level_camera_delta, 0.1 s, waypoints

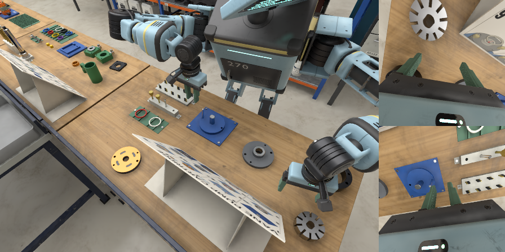R -28 574 615, 0 100 -1, -78 0 63, 28. L 288 643 244, 0 100 -1, -93 1 36, 95. Base. Camera 1522, -5 77 63, 100 7 0

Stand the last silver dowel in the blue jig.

R451505523500500500503 L500500500500500500500 B500500500
